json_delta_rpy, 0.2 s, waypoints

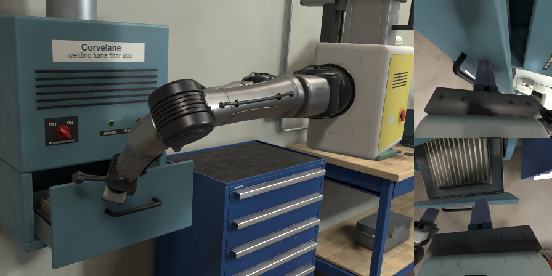R 491 188 227, 48 5 -87, -16 -98 -14, 0. L 516 420 130, 69 -43 -58, 26 -60 76, 0. Base. Camera -339 1197 550, 56 -80 -22, -81 -58 4

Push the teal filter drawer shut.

{"right": {"position": {"x": 0.2, "y": -0.1, "z": 0.2}}, "left": {"position": {"x": 48.2, "y": -11.1, "z": 0.0}, "rotation": {"roll": 0.1, "pitch": -0.1, "yaw": 0.1}}, "base": {"forward": 0.1, "left": -0.1, "turn_left": 0.0}}
